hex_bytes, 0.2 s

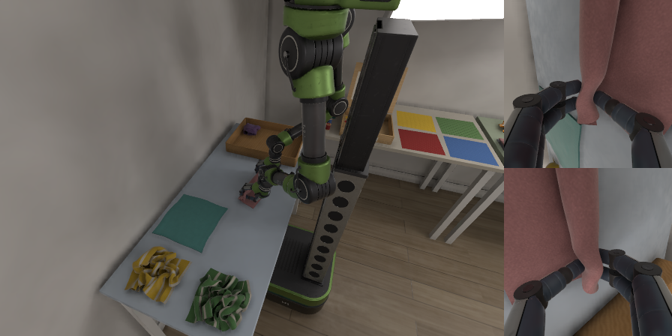R 45 928 1021, -53 80 28, -72 -60 36, 8, tips 0 -12 143, 12 14 146, -12 14 146. L -38 925 847, -68 65 34, 58 76 -29, 12, tips 0 14 144, 12 -15 146, -12 -16 146. Base. Camera 1760, 0 66 75, 100 0 0

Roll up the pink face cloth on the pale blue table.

8047D27C66A17F9806FEE8007F280880080080080080D80780C8247D68197FE803FFF80080C8098007F38068007F2808800800800
